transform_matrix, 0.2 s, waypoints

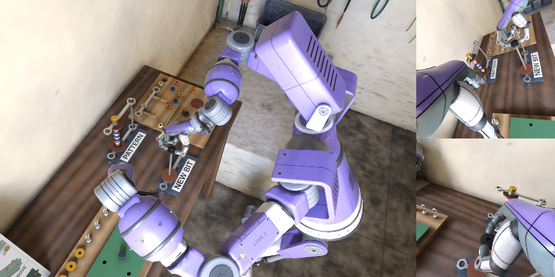R 441 102 190, 1 37 -93, 100 -3 0, 13, tips 17 27 106, 17 65 108, 6 45 64, -10 42 57. L 479 326 266, 0 0 -100, -47 88 0, 96, tips 15 12 123, 21 -106 124, 4 -106 125, -13 -107 122. Base. Camera 214 745 1156, 11 -61 -78, -93 -34 13
right matrix: 0.029 0.999 0.012 0.441 0.927 -0.032 0.374 0.102 0.374 0.001 -0.927 0.190; gripper: 0.013; thumb: 0.017 0.027 0.106; index: 0.017 0.065 0.108; middle: 0.006 0.045 0.064; ring: -0.010 0.042 0.057
left matrix: -0.881 -0.472 0.001 0.479 -0.472 0.881 0.002 0.326 -0.002 0.001 -1.000 0.266; gripper: 0.096; thumb: 0.015 0.012 0.123; index: 0.021 -0.106 0.124; middle: 0.004 -0.106 0.125; ring: -0.013 -0.107 0.122
base: 0.000 0.000 0.000

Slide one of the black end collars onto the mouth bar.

right matrix: 0.029 0.999 0.012 0.441 0.927 -0.032 0.374 0.102 0.374 0.000 -0.927 0.176; gripper: 0.009; thumb: 0.017 0.029 0.105; index: 0.019 0.061 0.106
left matrix: -0.881 -0.472 0.001 0.478 -0.472 0.881 0.002 0.326 -0.002 0.001 -1.000 0.267
